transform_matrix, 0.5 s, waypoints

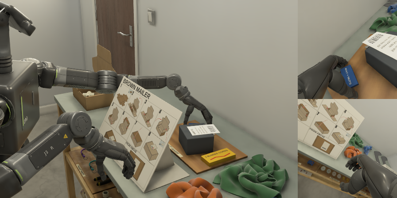R 413 -254 956, 0 1 -100, 93 37 0, 50, tips 15 14 124, 21 79 125, 4 79 126, -13 80 122, -27 82 109. L 732 260 848, -1 -26 -97, -100 4 0, 92, tips 15 7 124, 21 -101 125, 4 -100 126, -13 -101 122, -27 -98 106. Base. Camera 518 -1128 1571, 0 92 -39, 100 0 -1
right matrix: -0.369 0.930 0.001 0.413 0.930 0.369 0.007 -0.254 0.006 0.004 -1.000 0.956; gripper: 0.050; thumb: 0.015 0.014 0.124; index: 0.021 0.079 0.125; middle: 0.004 0.079 0.126; ring: -0.013 0.080 0.122; little: -0.027 0.082 0.109
left matrix: -0.037 -0.999 -0.013 0.732 -0.965 0.039 -0.259 0.260 0.259 0.003 -0.966 0.848; gripper: 0.092; thumb: 0.015 0.007 0.124; index: 0.021 -0.101 0.125; middle: 0.004 -0.100 0.126; ring: -0.013 -0.101 0.122; little: -0.027 -0.098 0.106
base: 0.000 0.000 0.000

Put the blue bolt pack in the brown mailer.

right matrix: -0.369 0.929 0.002 0.413 0.929 0.369 0.007 -0.254 0.006 0.005 -1.000 0.956; thumb: 0.015 0.013 0.124; index: 0.020 0.080 0.126; middle: 0.004 0.078 0.126
left matrix: -0.035 -0.999 -0.011 0.732 -0.965 0.037 -0.258 0.260 0.259 0.002 -0.966 0.844; gripper: 0.082; thumb: 0.015 0.002 0.124; index: 0.021 -0.096 0.125; middle: 0.004 -0.096 0.126; ring: -0.013 -0.096 0.122; little: -0.027 -0.093 0.108
